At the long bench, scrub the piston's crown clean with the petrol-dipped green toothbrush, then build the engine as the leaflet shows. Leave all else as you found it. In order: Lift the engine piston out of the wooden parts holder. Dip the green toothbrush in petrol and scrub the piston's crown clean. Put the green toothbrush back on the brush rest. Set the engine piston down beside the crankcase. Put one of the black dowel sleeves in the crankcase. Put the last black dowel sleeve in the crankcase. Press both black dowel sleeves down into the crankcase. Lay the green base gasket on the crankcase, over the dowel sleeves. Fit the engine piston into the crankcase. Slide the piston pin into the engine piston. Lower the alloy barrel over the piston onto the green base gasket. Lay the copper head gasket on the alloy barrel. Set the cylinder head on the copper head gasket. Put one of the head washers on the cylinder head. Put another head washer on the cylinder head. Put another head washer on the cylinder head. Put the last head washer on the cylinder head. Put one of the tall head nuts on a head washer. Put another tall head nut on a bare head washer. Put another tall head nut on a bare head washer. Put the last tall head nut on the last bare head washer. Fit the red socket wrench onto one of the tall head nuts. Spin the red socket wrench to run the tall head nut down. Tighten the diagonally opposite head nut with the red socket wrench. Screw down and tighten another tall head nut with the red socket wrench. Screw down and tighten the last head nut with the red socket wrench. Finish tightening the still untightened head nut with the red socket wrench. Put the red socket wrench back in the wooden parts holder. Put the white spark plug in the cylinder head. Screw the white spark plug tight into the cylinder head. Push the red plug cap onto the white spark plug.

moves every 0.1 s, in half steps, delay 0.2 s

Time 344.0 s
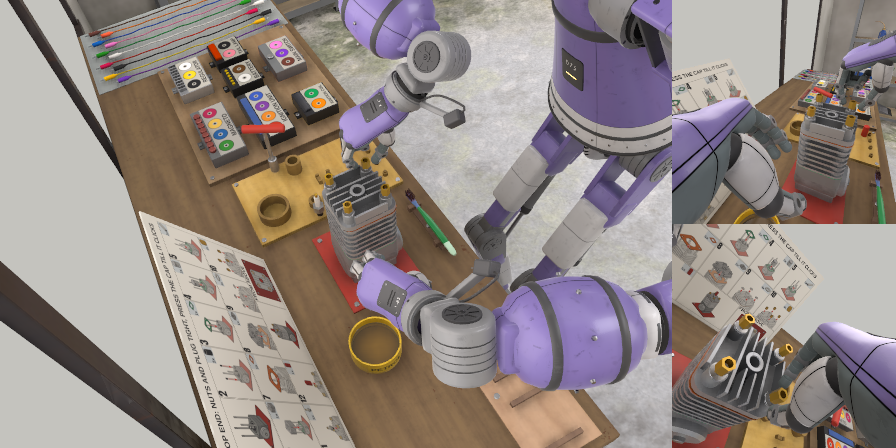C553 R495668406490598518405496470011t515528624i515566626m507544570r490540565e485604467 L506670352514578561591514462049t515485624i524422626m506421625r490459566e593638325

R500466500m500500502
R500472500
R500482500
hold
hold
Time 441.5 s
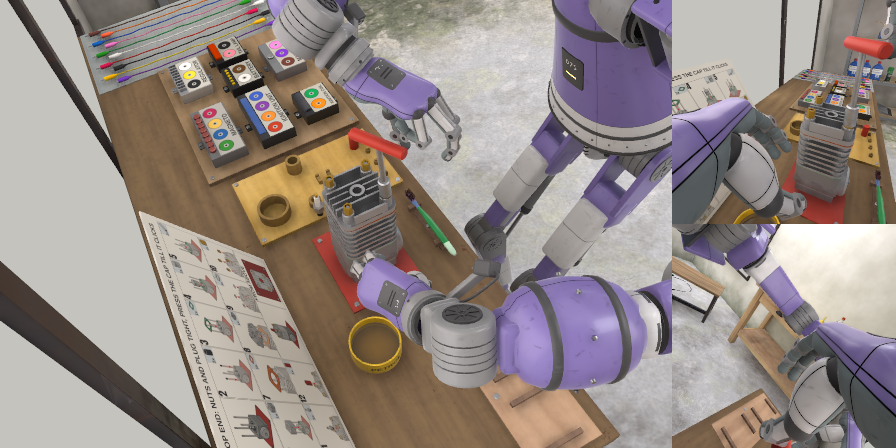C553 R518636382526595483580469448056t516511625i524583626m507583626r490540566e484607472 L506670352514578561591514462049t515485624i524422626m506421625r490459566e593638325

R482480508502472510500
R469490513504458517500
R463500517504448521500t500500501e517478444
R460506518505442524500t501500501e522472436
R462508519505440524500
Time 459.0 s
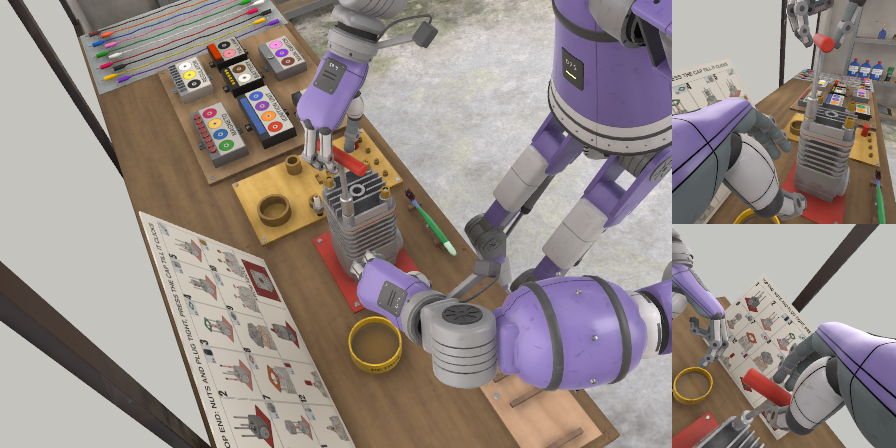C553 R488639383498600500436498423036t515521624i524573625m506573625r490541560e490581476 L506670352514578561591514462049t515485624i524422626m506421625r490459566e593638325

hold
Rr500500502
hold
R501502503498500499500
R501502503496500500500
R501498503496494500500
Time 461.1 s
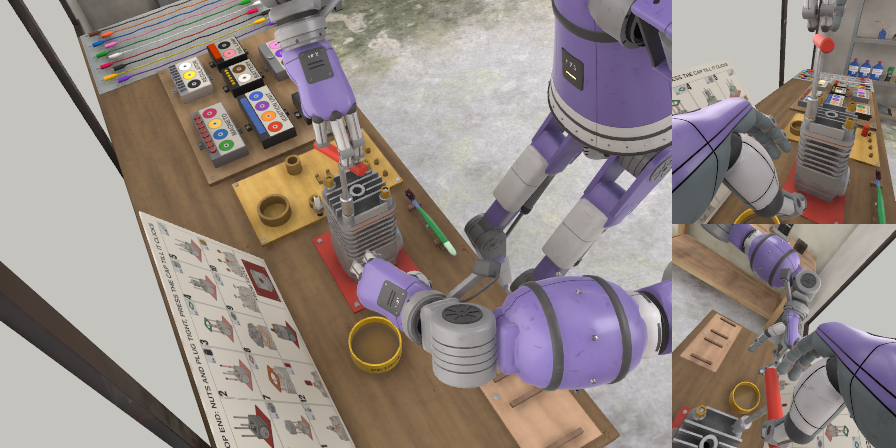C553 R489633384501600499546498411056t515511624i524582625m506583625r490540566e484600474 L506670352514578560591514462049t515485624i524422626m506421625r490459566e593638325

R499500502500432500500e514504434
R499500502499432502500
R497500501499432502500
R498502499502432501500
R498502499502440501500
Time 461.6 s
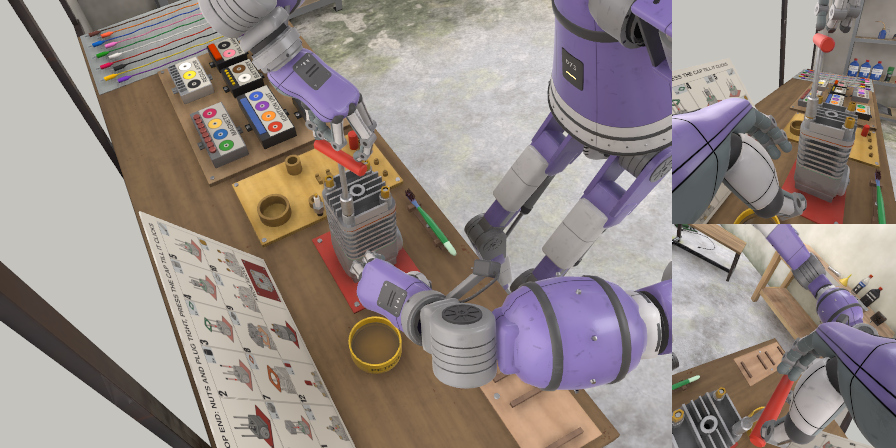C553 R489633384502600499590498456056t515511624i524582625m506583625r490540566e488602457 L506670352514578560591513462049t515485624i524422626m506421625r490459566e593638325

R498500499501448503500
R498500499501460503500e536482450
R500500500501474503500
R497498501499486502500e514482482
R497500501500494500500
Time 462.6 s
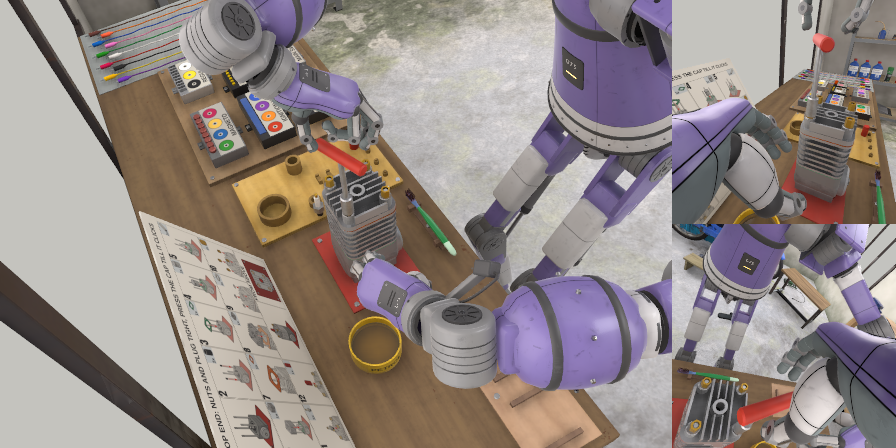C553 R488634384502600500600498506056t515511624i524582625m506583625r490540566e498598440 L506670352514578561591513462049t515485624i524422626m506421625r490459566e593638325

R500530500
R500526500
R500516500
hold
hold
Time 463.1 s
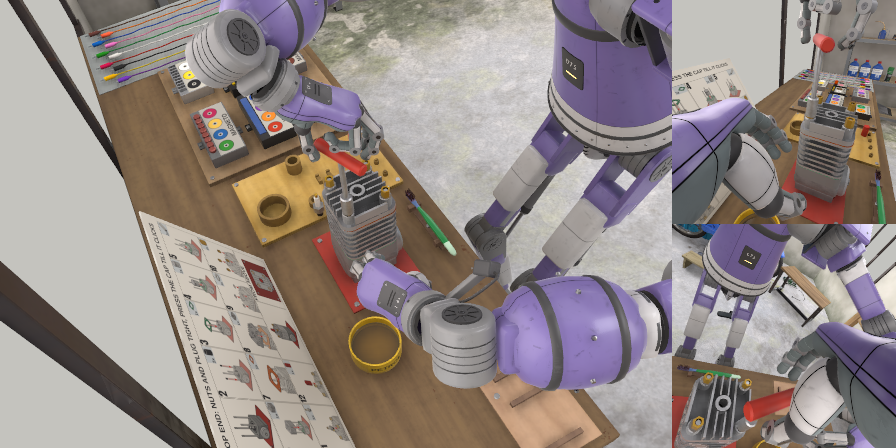C553 R488640384502600500600498505056t515511624i524582625m506583625r490540566e496602441 L506670352514578561591513462049t515485624i524422626m506421625r490459566e593638325

hold
R501500498500508500500
R501500498500518500500
R500498500500530500500
R502498501500542500500e470496552
R502500501500554500500
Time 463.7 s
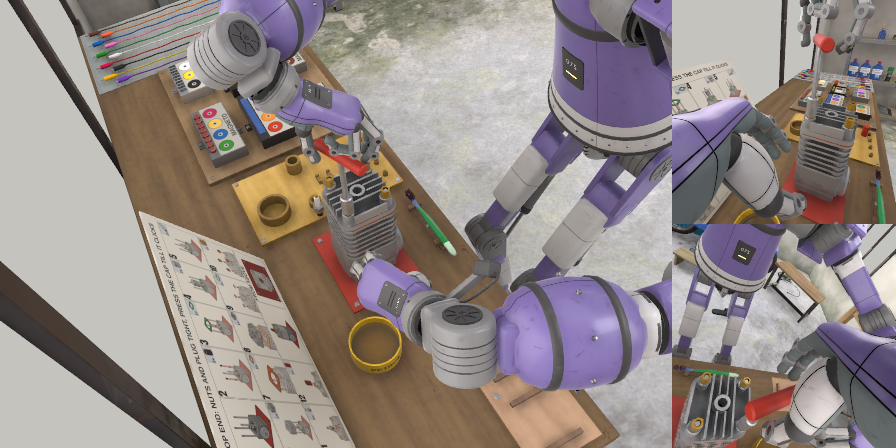C553 R488640384502600500600498496056t515511624i524582625m506583625r490540566e494602446 L506670352514578561591514462049t515485624i524422626m506421625r490459566e593638325

R502500501500560500500
R502498501498564499500e472496579
R503498499498564499500
R503498499498564499500e485482567
R503500499498564499500
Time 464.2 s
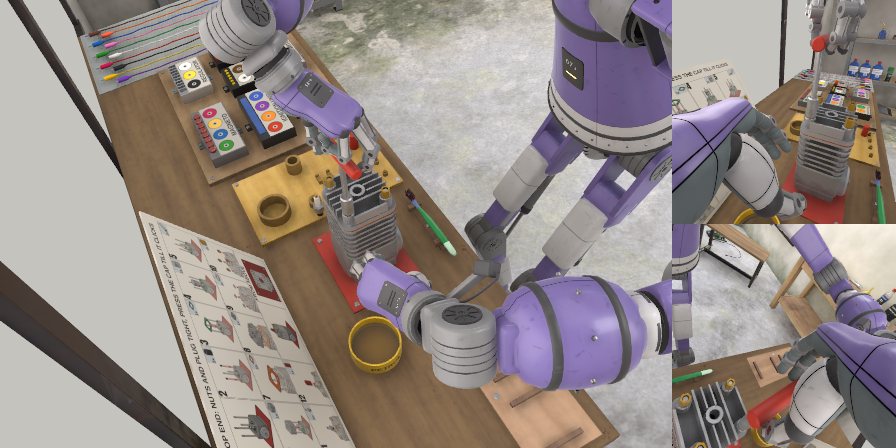C553 R489640384501600500584499446056t515511624i524582625m506583625r490540566e486601465 L506670352514578561591514462049t515485624i524422626m506421625r490459566e593638325

R503500499500564500500
R503500499500562500500
R501498498500564500500m500499500e506460544
R501500498498564499500t502500501
R503500497498564499500e518442525
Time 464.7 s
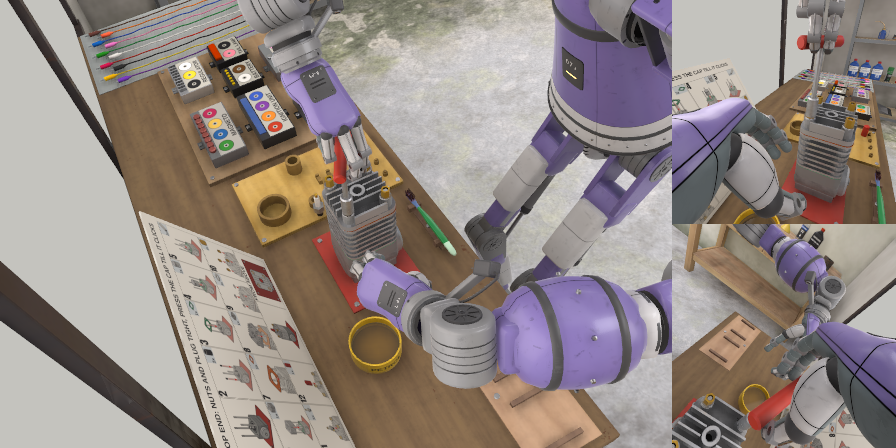C553 R489640383500600499540499408056t514511624i524582625m507583626r490540566e485593479 L506670352514578561591514462049t515485624i524422626m506421625r490459566e593638325

R503498497500564500500
R502498496500564500500t503502500m499499499
R502500496500566500500t503505500i500497500m499497499r500500499
R502498496500568500500t504512499i499494500m499493499r500500497e539430475
R500498496500566500500t505520497i499490499m499489498e533448468
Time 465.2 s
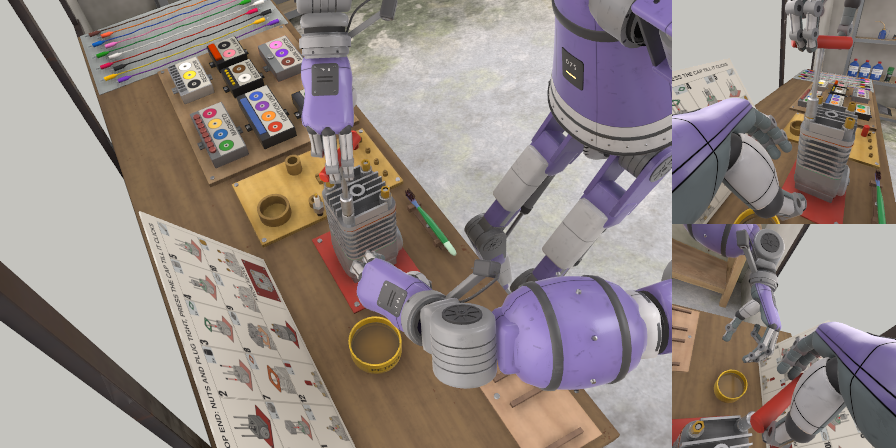C553 R489640383499600498482498402057t512510625i524582625m507584625r490540566e491577480 L506670352514578561591513462049t515485624i524422626m506421625r490459566e593638325

R498498495500568500500t506518498i499493499r500500497e522472463
R498498495500568500500t506513499i500499500m498492499r500500497
R496496494500566500500t507507500i500504500m498494499r500500497
R496498494500562500500t508504501i500505501m498495500r500500497
R495498496499558502500t509503501i500505501m498496500r500500497e516494455
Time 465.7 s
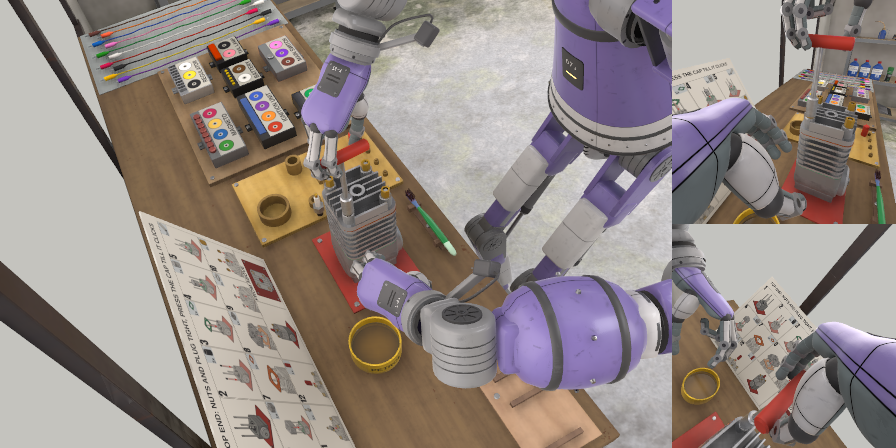C553 R490640382499600499431499428048t506515623i523574625m508583625r490540562e498568471 L506670352514578561591513462049t515485624i524422626m506421625r490459566e593638325

R496498498500550500500t510502501r500501498e501514461
R496498498500546500500t511502501m497497499r500501500e496522464
R496498498502544501500t512501501i500502499m496498499r500501502
R498498499502536501500r500500503
R498498499500526500500t513501502r500500503
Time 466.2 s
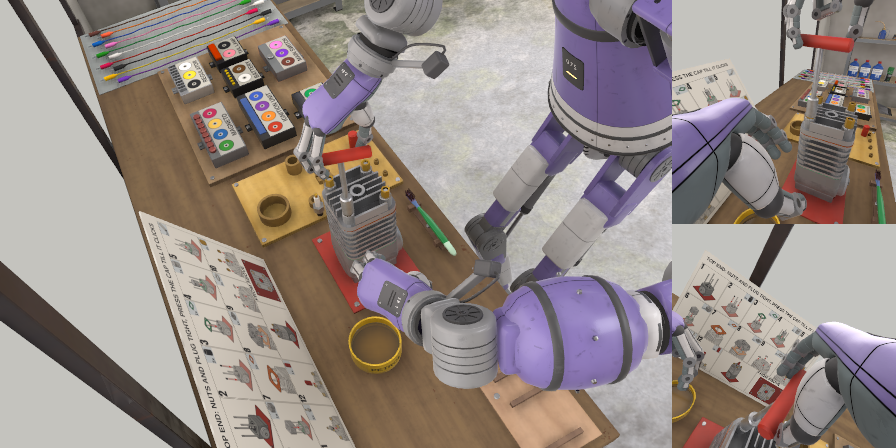C553 R489640381499600499407498464053t502512623i523579626m510583626r490541559e499570461 L506670352514578560591514462049t515485624i524422626m506421625r490459566e593638325

R497498501500516500500
Rr500500502
hold
hold
R499498502500514500500r500499501
R497498501500522500500
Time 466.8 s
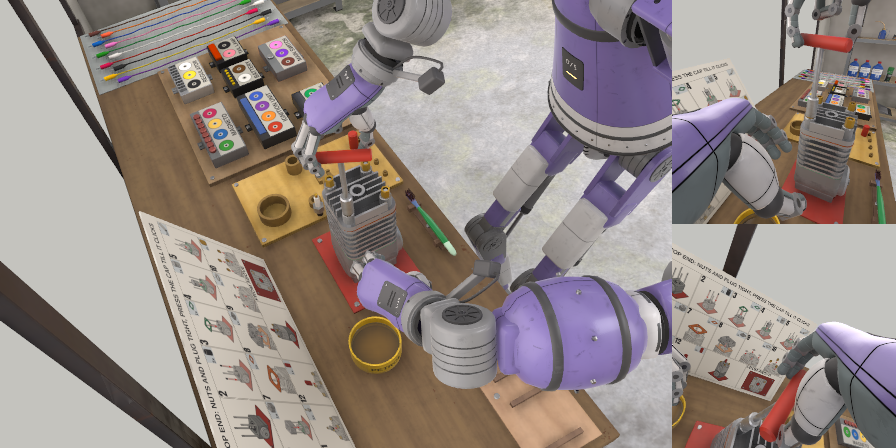C553 R489640381499600499403499476054t501512623i523581625m510583625r490541563e500570459 L506670352514578561591514462049t515485624i524422626m506421625r490459566e593638325

R497498501500530500500m496499500
R497498501502538501500
R497498501501542503500
R497498501499540502500
R497498501500532500500
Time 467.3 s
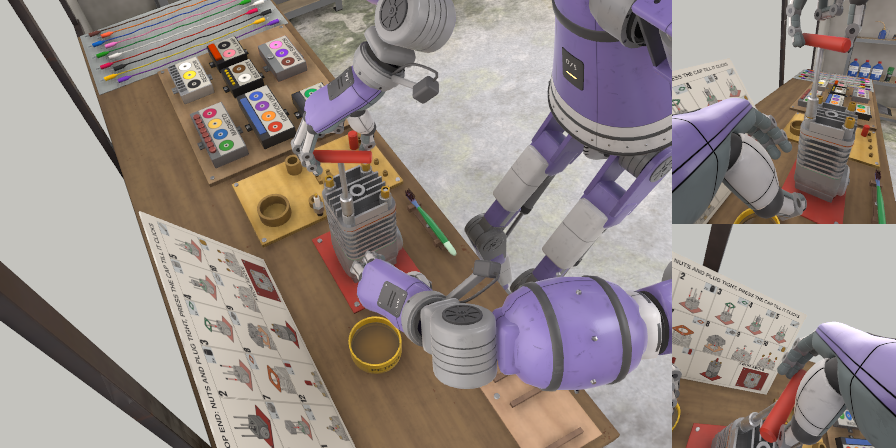C553 R488640381499600500400499495054t499512623i523581625m511583626r490540564e503570453 L506670352514578561591513462049t515485624i524422626m506421625r490459566e593638325

R497498501500524500500
R499498502500516500500e511498485
hold
Rt518500502r500500501
hold
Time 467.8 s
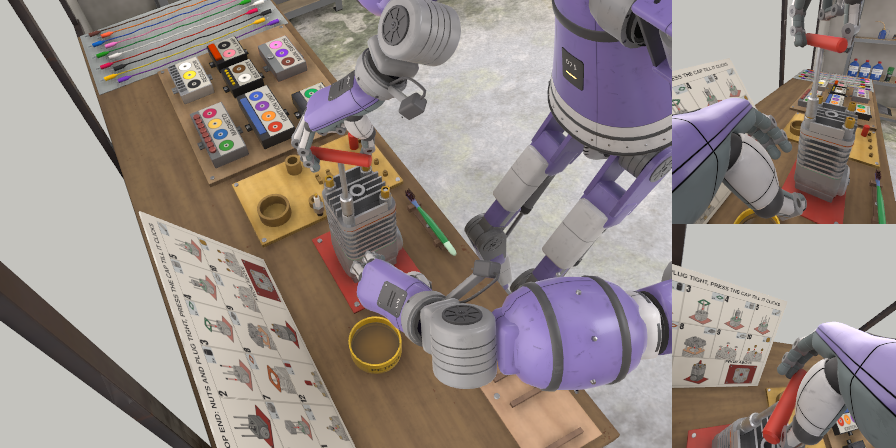C553 R488640380499600500401499511054t497512622i523581625m511583626r490540564e504571450 L506670352514578561591513462049t515485624i524422626m506421625r490459566e593638325

R499498502500510500500
R499498502500518500500
R499498502502526501500
R497498501502538501500e503522471
R497498501500544500500e495536470
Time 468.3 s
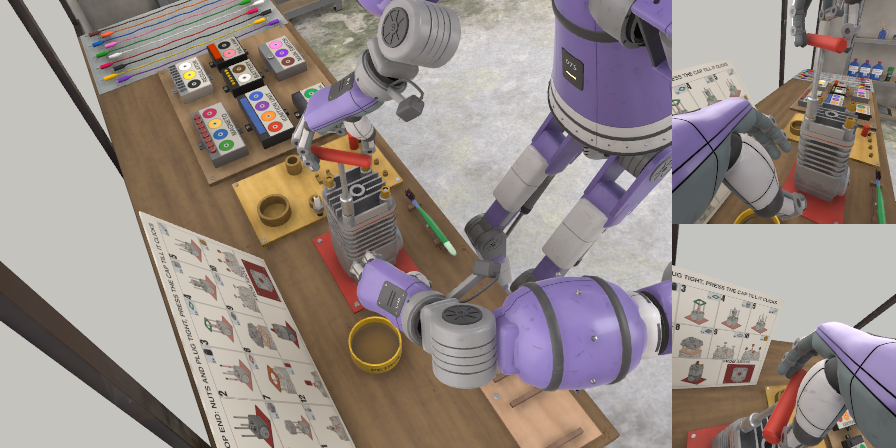C553 R488640380498600500402498518055t497512622i523581625m511583626r490540565e505571448 L506670352514578561591513462049t515485624i524422626m506421625r490459566e593638325

R497498501500540500500
R499498502500530500500e500522478
R501498503500522500500
hold
hold
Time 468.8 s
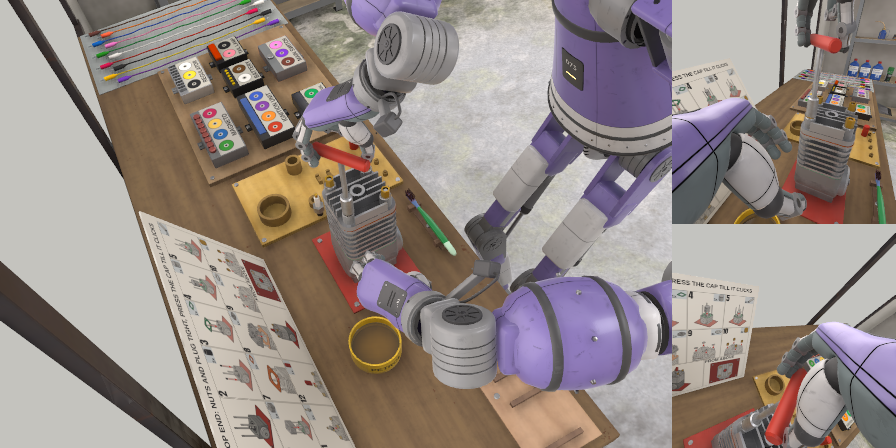C553 R487640380499600500408499539055t495512621i524581625m512584626r490540565e504577444 L506670352514578561591514462049t515485624i524422626m506421625r490459566e593638325

hold
R499498502502516501500
R499498502502524501500e503518482
R499498502500534500500e500528478
R497498501500540500500e500536474
R499498502501536503500
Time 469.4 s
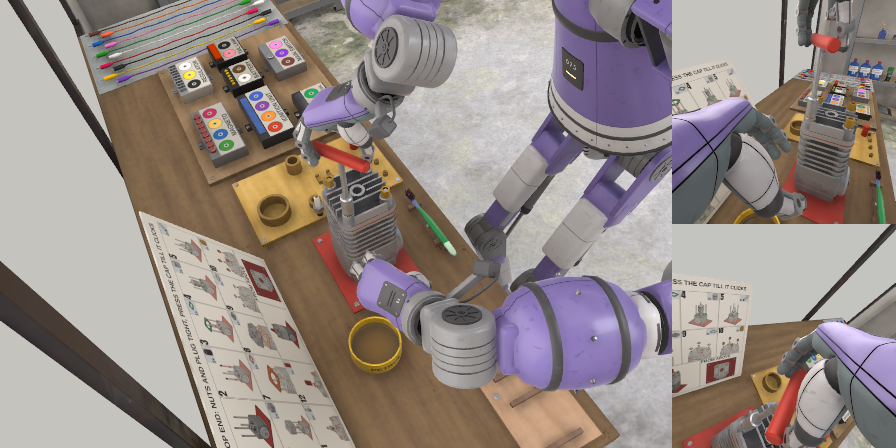C553 R487640380499600501411499546055t494512621i524581625m512584626r490540565e504580442 L506670352514578561591513462049t515485624i524422626m506421625r490459566e593639325

R499498502501528503500e505522478
R500498504500522500500
hold
hold
R501498503502520501500
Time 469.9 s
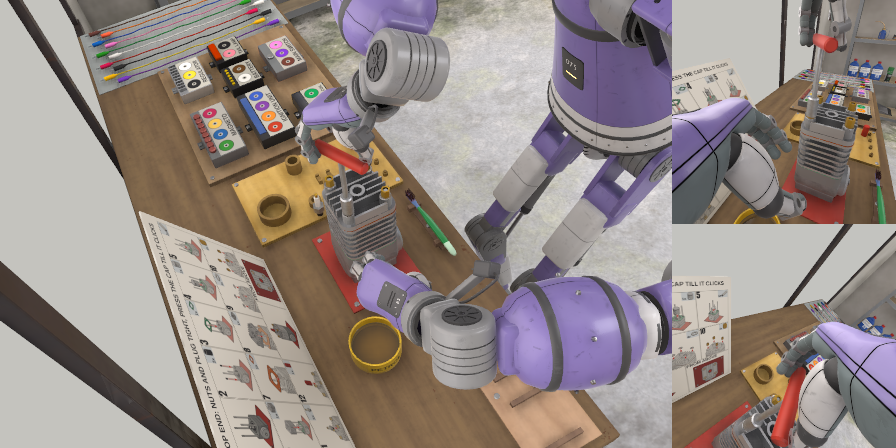C553 R487640380499600500420499559053t489513620i525581625m514584626r490540565e503585439 L506670352514578561591514462049t515485624i524422626m506421625r490459566e593638325

R499498502502528501500
R499498502500530500500e508516480
R498498504500530500500
hold
hold
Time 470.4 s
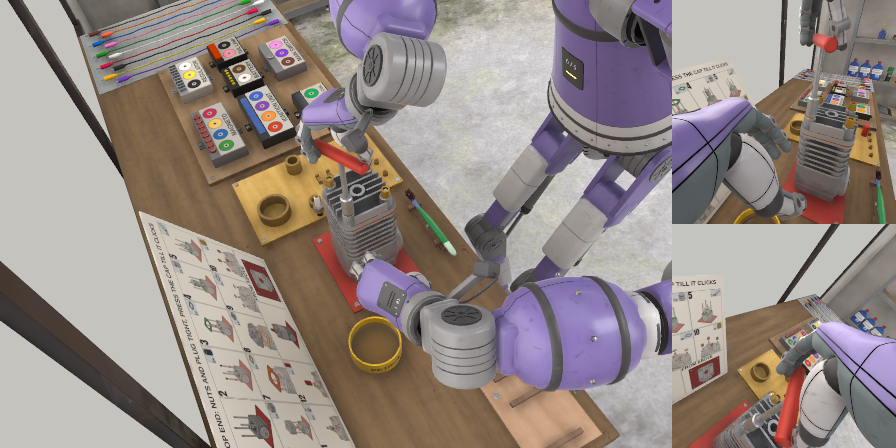C553 R486640380498600501424498565052t485515618i525580625m515584626r490540565e504587437 L506670352514578561591513462049t515485624i524422626m506421625r490459566e593638325

hold
R502498505501510498500
R501498507501502498500
R503498508502492501500
R503498508502480501500
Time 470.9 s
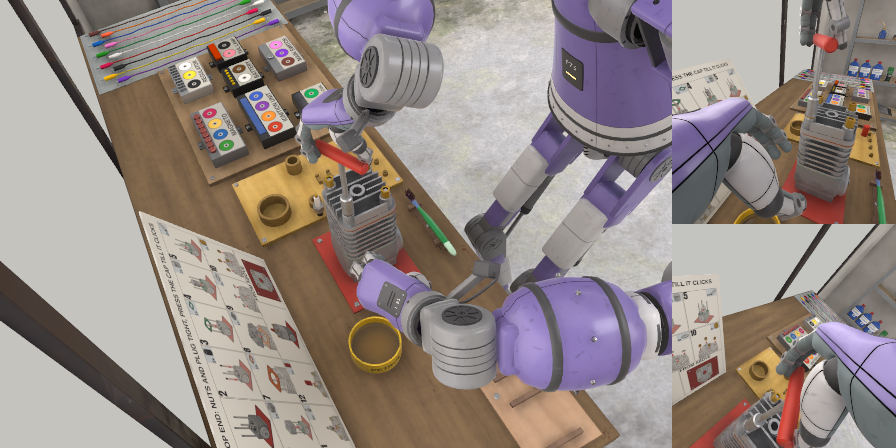C553 R486640380499600500424499565052t486514618i525580625m515584626r490540565e503586438 L506670352514578561591513462049t515485624i524422626m506421625r490459566e593638325

R503498508502466501500
R503500508501456503500e490468539
R502500510501448503500
R503498508501442503500e484474550
R504498506501442503500t509508501i500499501m497497499r500500499e476494553
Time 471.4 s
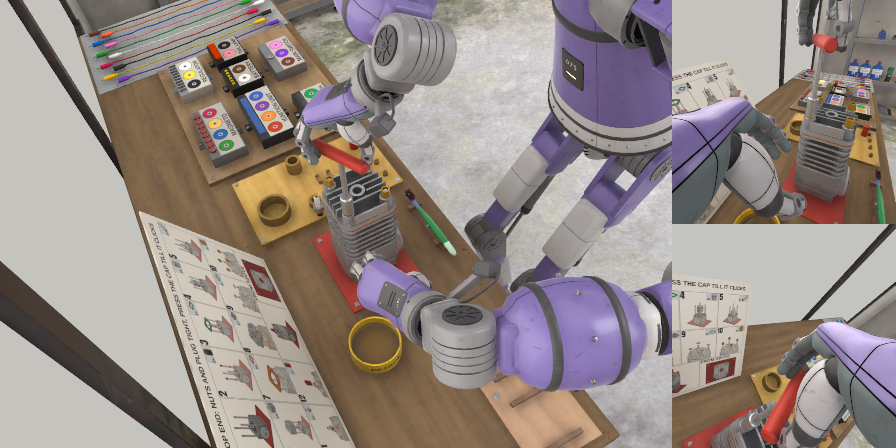C553 R487639381498600500406498533058t503509623i523581625m509583626r490540565e499581448 L506670352514578561591514462049t515485624i524422626m506421625r490459566e593638325

R506498507501442503500t505509500i500498500m499496499r500500497
R507502505502450501500t502508500i500493500m500493499
R504496502499460502500t500496500i501502500m500501500r500500502
R504500502500472500500t500494500
R501500503500482500500
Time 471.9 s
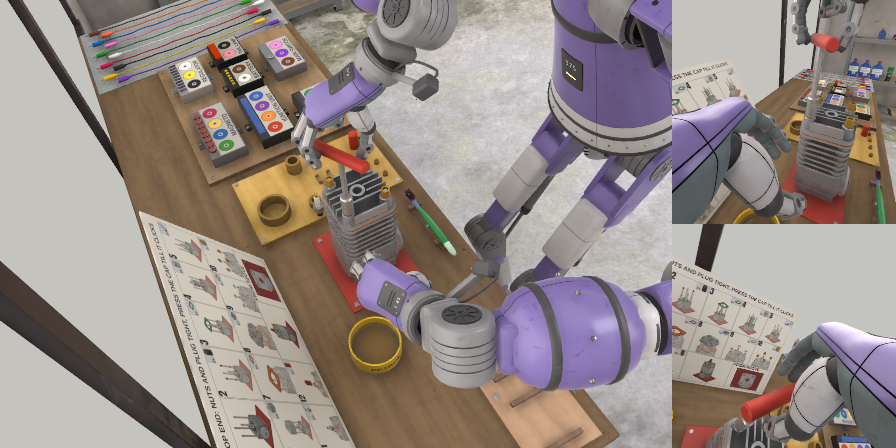C553 R488639383497600500401497483045t515518624i523577625m507578625r490540562e494581460 L506670352514578561591514462049t515485624i524422626m506421625r490459566e593639325

R499500502500490500500i500502500
R500500500
hold
hold
hold
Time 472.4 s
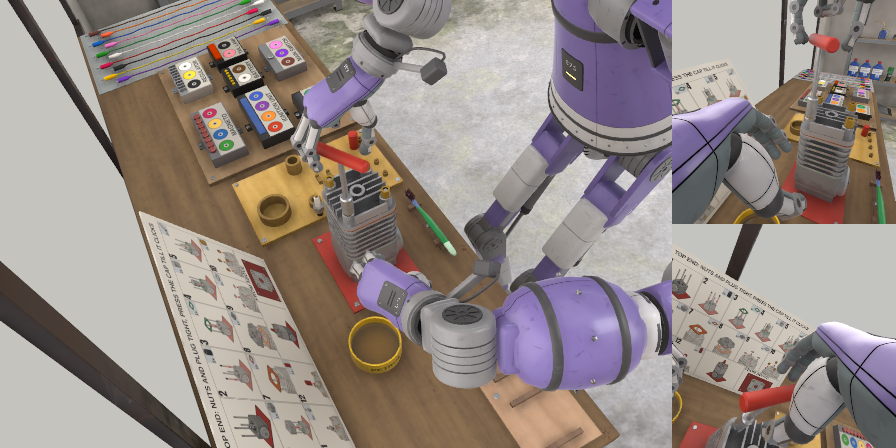C553 R488639383496600499404496471055t515511624i524582625m506582625r490540566e492581463 L506670352514578561591513462049t515485624i524422626m506421625r490459566e593639325

hold
hold
hold
hold
hold
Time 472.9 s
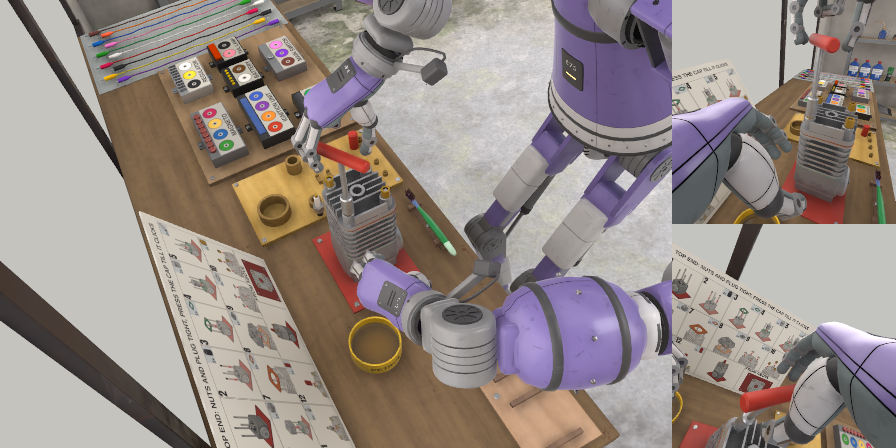C553 R488639383497600499404496471055t515511624i524582625m506582625r490540566e492581463 L506670352514578561591513462049t515485624i524422626m506421625r490459566e593639325

hold
R500502500500492500500t500506500i500494500m500495500
R500502500500482500500t500512500i500489500m500489500
R499500502500470500500t500512500i500488500m500488500
R497500501500460500500t500510500i500493500m500490500e488504538
R499502502500450500500t501510498i499494499m500495498r500500499
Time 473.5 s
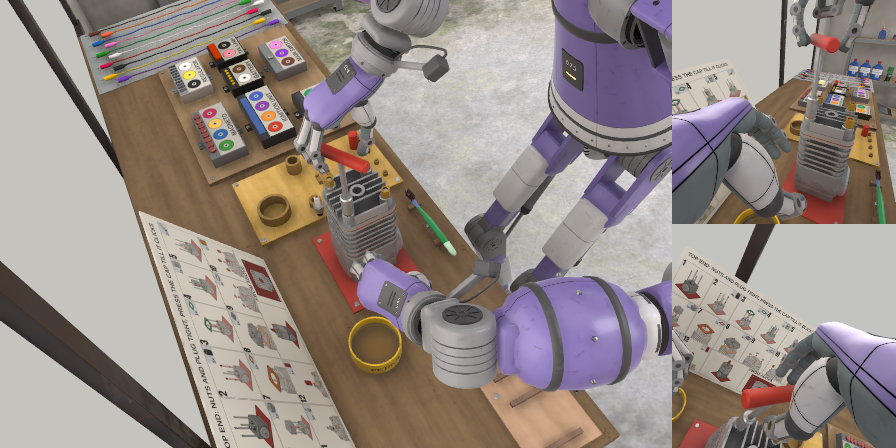C553 R488639383497600499409496459036t515521624i524572625m506572625r490540566e491583466 L506670352514578561591514462049t515485624i524422626m506421625r490459566e593639325

R499500502498444499500t502527491i498486496m499487495r500500497
R497502501498446499500t500499500i500498500m500499500r500500501
R498500499500452500500t500498501i500501501m500500501r500500501
R500500500500466500500t500509498i500497499m500494498r500500499
R500500500500480500500t502524491i499488496m500488495r500500497
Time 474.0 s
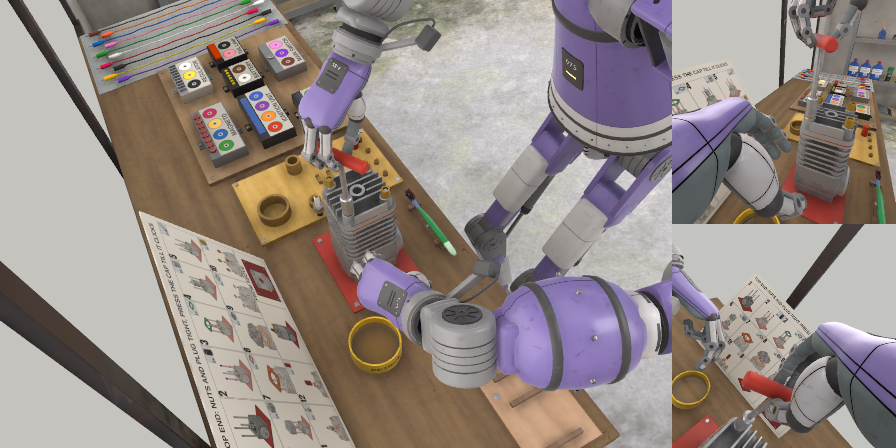C553 R488639383498600497438496422020t516530623i523565625m506566624r490540565e487587478 L506670352514578561591513462049t515485624i524422626m506421625r490459566e593638325

R498500499500490500500t499494502i501502501m500502502r500500501
Rt499490503i501504502m500504503
Rt499488503i501505502m500504502
Rt500495501i500502500
Rt500500499
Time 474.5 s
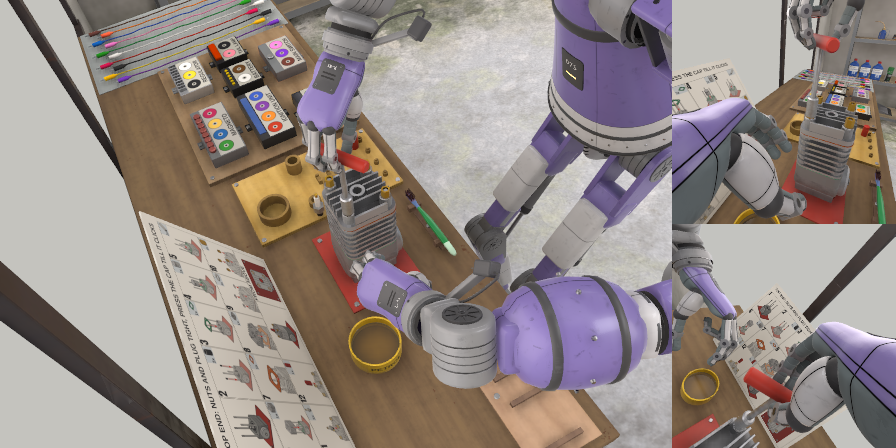C553 R488640383498600497446496416025t515527625i524567626m506567626r490540566e487589479 L506670352514578561591514462049t515485624i524422626m506421625r490459566e593638325

Rt500502499m500499499
hold
hold
hold
hold
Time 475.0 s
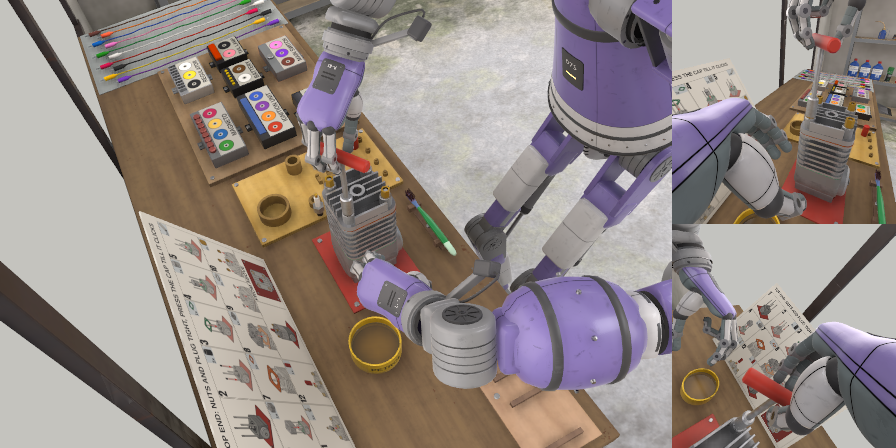C553 R488640383498600497446496416025t515527624i524567625m506567625r490540566e487589479 L506670352514578561591514462049t515485624i524422626m506421625r490459566e593638325

hold
hold
hold
hold
hold
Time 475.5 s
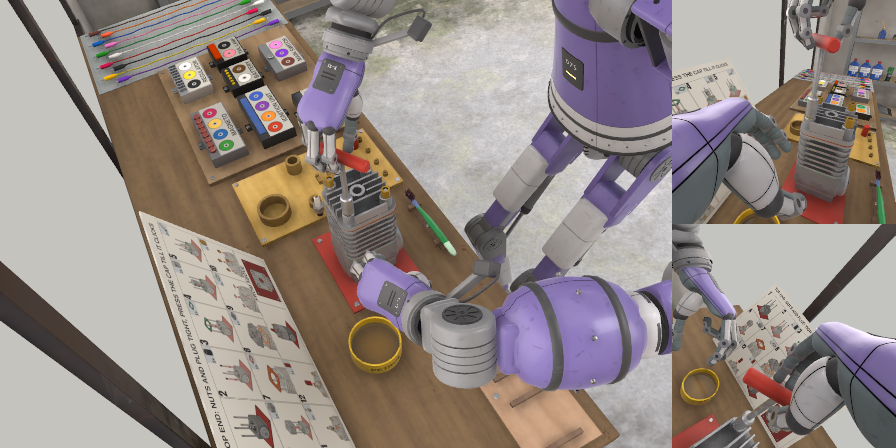C553 R488640383498600497446496416025t515527624i524567625m506567625r490540566e487589479 L506670352514578561591514462049t515485624i524422626m506421625r490459566e593638325

hold
Rt500501500i500498500m500498500
Rt500504500i500495500m500496500
Rm500496500
Rt500504500i500495500m500496500
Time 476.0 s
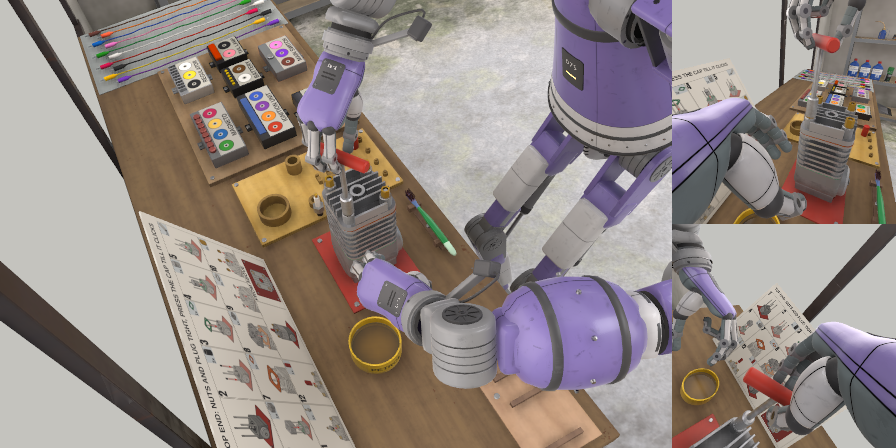C553 R488640383498600497446496416022t515528624i524565625m506565625r490540566e487589479 L506670352514578561591514462049t515485624i524422626m506421625r490459566e593638325

Rt500503500i500495500m500496500
Rt500503500i500495500m500496500
Rt500499500i500497500m500498500
Rt500506498i499498499m500498499
Rt501513496i499496498m500496498r500500497
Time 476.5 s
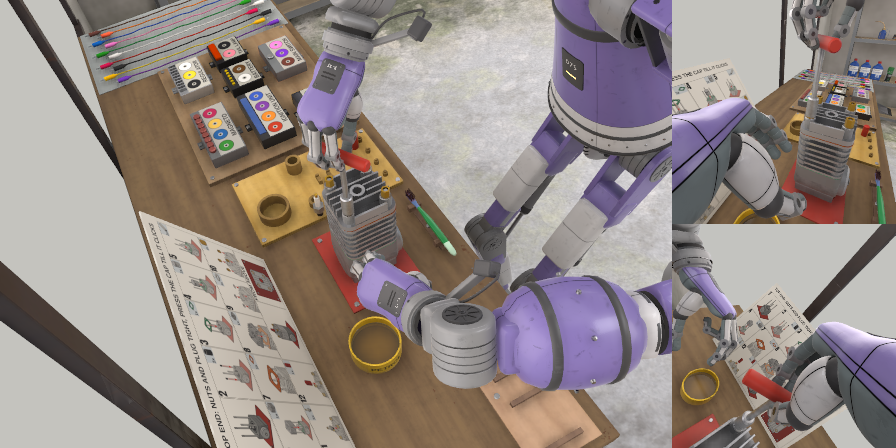C553 R488640383498600497446496416014t515530625i524559626m506560625r490540566e487589479 L506670352514578561591514462049t515485624i524422626m506421625r490459566e593638325

Rt502518494i498493497m500494497
Rt502516495r500500497
Ri499492497m499493497r500500497
hold
Rr500500497
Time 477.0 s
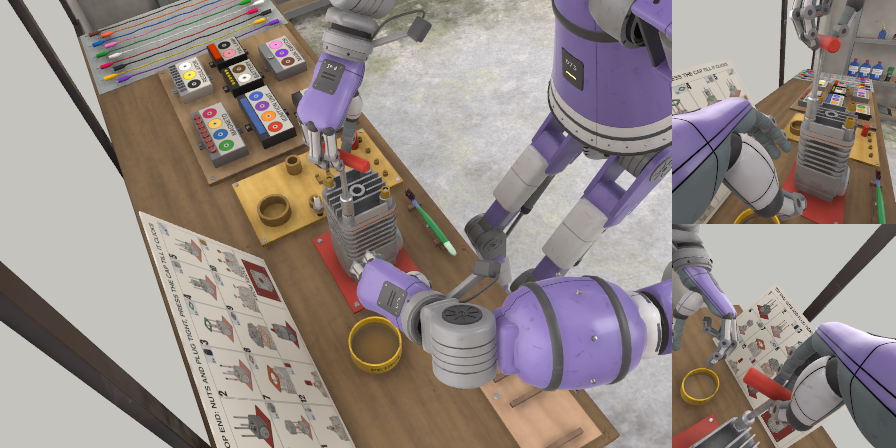C553 R488640383498600497446496416011t515533624i523559625m507560625r490540562e487589479 L506670352514578561591514462049t515485624i524422626m506421625r490459566e593638325

Rr500500497
R502490501
R502478501r500501498
R497468503500498500500
R488462508500496500500
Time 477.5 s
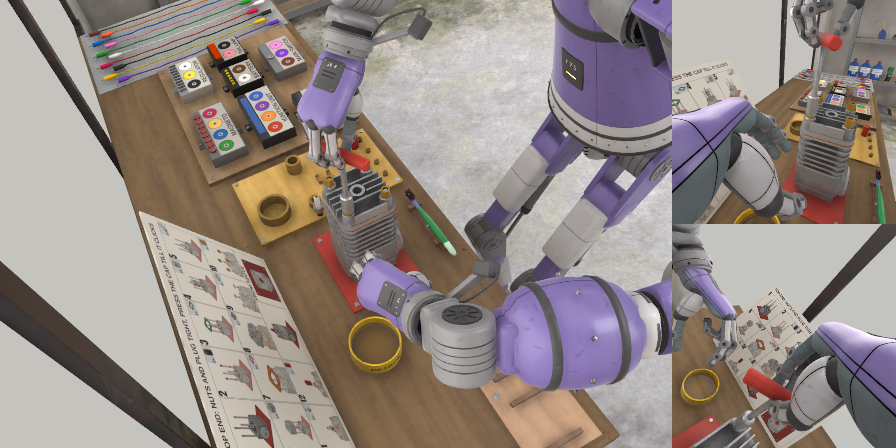C553 R488638383498600497446496416011t515533624i524559625m506560625r490541558e487588480 L506670352514578561591514462049t515485624i524422626m506421625r490459566e593638325

R462476523500492500500r500501499
R437496543500488500500
R422524559501486498500e491536568
R415544569498484499500r499501499e495540574
R420560577500482500500
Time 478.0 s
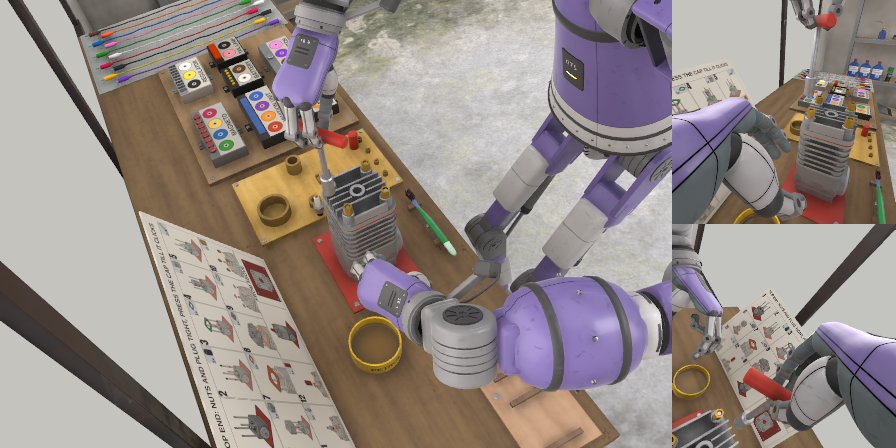C553 R476635391498600497453496412011t515533624i524559625m506560625r490542557e486591490 L506670352514578561591514462049t515485624i524422626m506421625r490459566e593638325

R429560579500482500500
R431568582500484500500
R435570584500484500500
R446570584500482500500
R451574588502482501500e516540550
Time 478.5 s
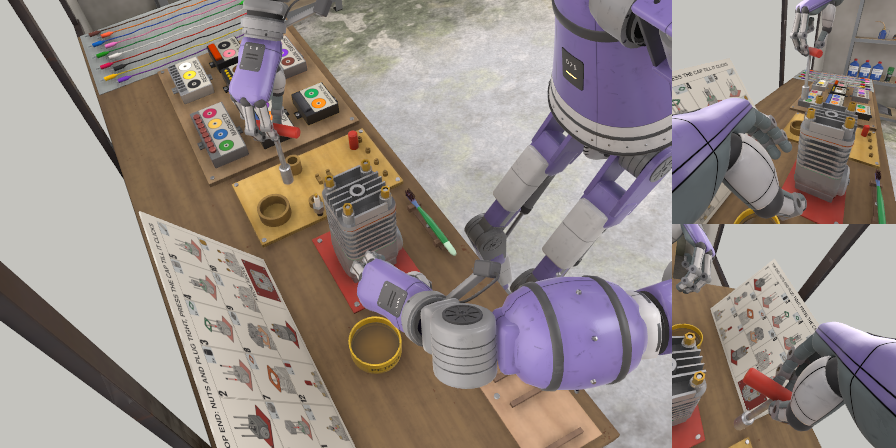C553 R457652413499600496467496406011t515533624i524559625m506560625r489543556e487605508 L506670352514578561591514462049t515485624i524422626m506421625r490459566e593638325

R455574588501482503500e517536544
R461572588499482502500e519536543
R467576590500482500500e518538535
R471576590502482501500e516536528
R481574583502484501500e514532523
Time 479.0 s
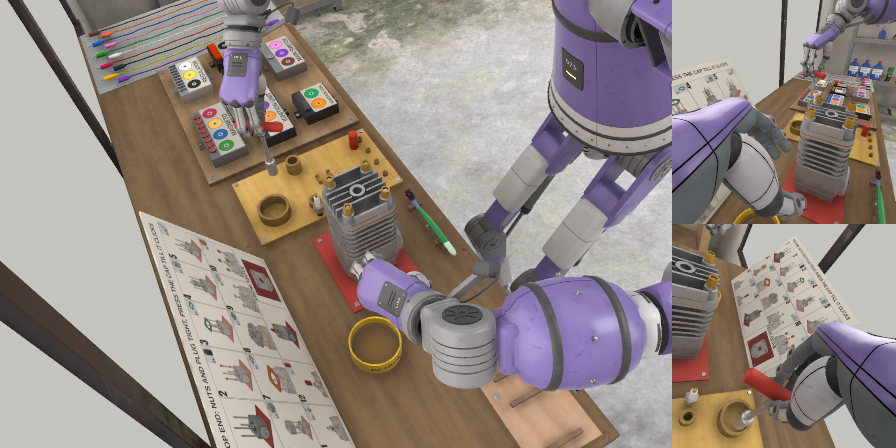C553 R445673437500600496483496401011t515533624i524559625m506560625r489543556e492616521 L506670352514578561591513462049t515485624i524422626m506421625r490459566e593638325

R488568571500486500500e514526519
R494552552500488500500
R497534529502492501500
R499520513
hold
